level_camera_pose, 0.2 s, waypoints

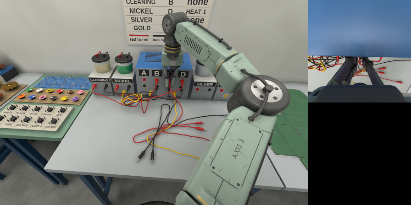R 73 371 566, 0 100 3, 100 0 -5, 11. Base. Camera 1300, 0 66 75, 100 0 0
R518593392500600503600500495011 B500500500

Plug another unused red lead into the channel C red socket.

R518593392500600503600500495026
